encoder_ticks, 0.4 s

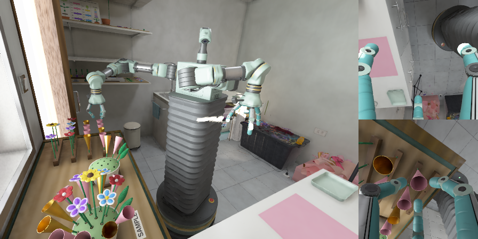R joints 99 63 -115 86 -110 87 19, 493 -464 178, -1 0 -100, -92 40 1, 47, tips 0 -31 146, 27 16 147, -27 16 147. L joints 93 -11 72 139 31 124 97, 254 400 326, 0 0 -100, 0 -100 0, 142, tips 0 82 147, 71 -41 147, -71 -41 147. Torso joints 454. Base. Camera 1004 574 591, -75 -55 -36, -61 79 8
3169,2765,742,3021,797,3040,2260,47,0,-31,146,27,16,147,-27,16,147,3109,1923,2869,3633,2397,3456,3149,142,0,82,147,71,-41,147,-71,-41,147,454,0,0,2048

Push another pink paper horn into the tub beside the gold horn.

3156,2763,743,3020,796,3026,2268,47,0,-31,147,27,15,147,-27,15,147,3109,1922,2869,3634,2397,3455,3149,142,0,82,147,71,-41,147,-71,-41,147,454,0,0,2048
